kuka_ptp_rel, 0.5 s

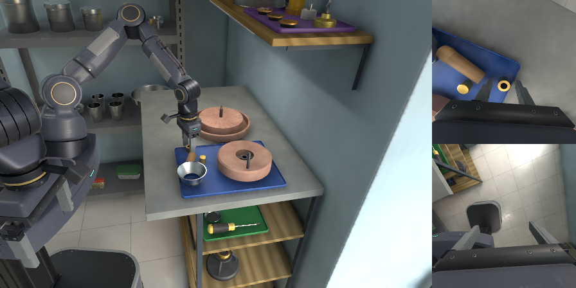R joints 85 -26 57 121 4 64 -30, 291 -308 231, 0 0 -100, 0 -100 0, 110. L joints 38 45 38 104 -62 55 -112, 458 271 25, 0 0 -100, -53 85 0, 50. Torso joints 543. Camera 585 -634 653, -2 83 -56, 100 5 3

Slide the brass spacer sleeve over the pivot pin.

L: PTP_REL {A1 0.06, A2 -0.27, A3 0.31, A4 -0.25, A5 0.50, A6 0.46, A7 -0.44}
L: GRIP(19.2)
